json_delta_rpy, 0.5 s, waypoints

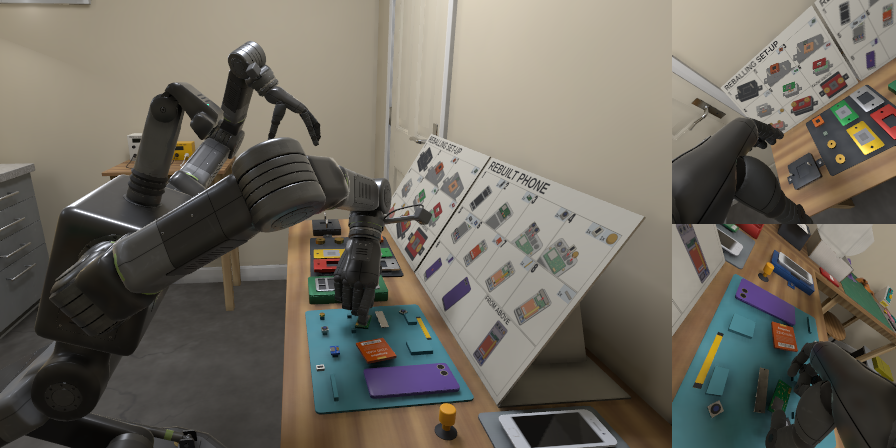R 528 -163 16, 0 0 -100, -34 -94 0, 29, tips 16 17 107, 16 77 107, 7 44 74, -10 40 66, -21 39 60. L 419 292 271, 0 0 -100, -100 0 0, 96, tips 15 12 123, 21 -106 124, 4 -106 125, -13 -107 122, -28 -104 102. Base. Camera 387 -841 419, 12 94 -31, 99 -13 0

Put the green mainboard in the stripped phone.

{"right": {"position": {"x": 0.8, "y": 1.0, "z": -14.8}, "rotation": {"roll": -0.1, "pitch": 0.0, "yaw": -0.3}, "thumb": {"thumb_x": -0.6, "thumb_y": 0.6, "thumb_z": 0.8}, "index": {"index_x": -0.1, "index_y": 0.0, "index_z": -0.1}, "middle": {"middle_x": 0.0, "middle_y": 0.0, "middle_z": 0.1}, "ring": {"ring_x": 0.0, "ring_y": 0.0, "ring_z": 0.1}, "little": {"little_x": 0.2, "little_y": 0.0, "little_z": 0.1}}, "left": {"position": {"x": 0.0, "y": -0.1, "z": 0.0}}, "base": {"forward": -0.1, "left": 0.0, "turn_left": 0.0}}
